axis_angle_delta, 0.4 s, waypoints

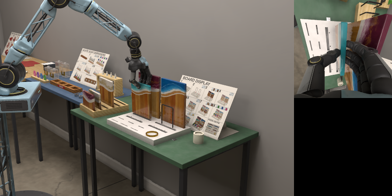R 780 98 241, 15 20 -97, 81 53 24, 10, tips 0 -19 176, 30 13 178, 0 14 178, -30 13 178. Base. Camera 595 -2060 812, 10 95 -29, 99 -10 0

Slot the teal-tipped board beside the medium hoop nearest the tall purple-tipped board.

position: 0.0 0.1 -0.9; rotation: 0.11 -0.73 -0.67 0.2; gripper: 0.0; thumb: 0.0 2.1 -0.9; index: 0.0 -1.2 -0.5; middle: 0.0 -1.0 -0.4; ring: 0.0 -1.1 -0.4
base: 0.0 0.0 0.0
